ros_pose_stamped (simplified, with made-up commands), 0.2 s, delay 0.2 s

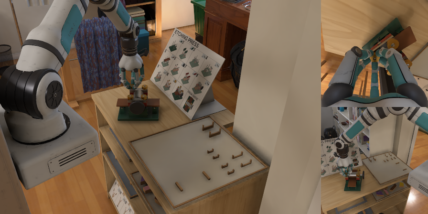R 581 349 128, 0 0 -100, -71 -71 0, 22, tips 0 -17 146, 16 -4 147, 12 16 147, -11 16 147, -17 -5 147. Base. Camera -127 -704 842, 53 64 -55, 77 -64 -1
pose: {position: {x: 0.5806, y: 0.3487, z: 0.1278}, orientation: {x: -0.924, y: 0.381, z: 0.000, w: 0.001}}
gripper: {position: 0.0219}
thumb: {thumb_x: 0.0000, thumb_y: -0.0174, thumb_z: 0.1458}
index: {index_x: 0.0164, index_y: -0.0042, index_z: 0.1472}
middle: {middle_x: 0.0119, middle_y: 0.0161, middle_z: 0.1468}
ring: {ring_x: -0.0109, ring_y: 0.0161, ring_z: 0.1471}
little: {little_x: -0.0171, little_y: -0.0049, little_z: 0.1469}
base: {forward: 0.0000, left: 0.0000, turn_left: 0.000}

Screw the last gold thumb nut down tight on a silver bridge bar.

pose: {position: {x: 0.5795, y: 0.3473, z: 0.1246}, orientation: {x: -0.937, y: 0.350, z: 0.001, w: 0.000}}
gripper: {position: 0.0213}
thumb: {thumb_x: 0.0000, thumb_y: -0.0181, thumb_z: 0.1455}
index: {index_x: 0.0170, index_y: -0.0039, index_z: 0.1472}
middle: {middle_x: 0.0128, middle_y: 0.0161, middle_z: 0.1468}
ring: {ring_x: -0.0109, ring_y: 0.0166, ring_z: 0.1476}
little: {little_x: -0.0177, little_y: -0.0047, little_z: 0.1470}
base: {forward: 0.0000, left: -0.0001, turn_left: 0.000}
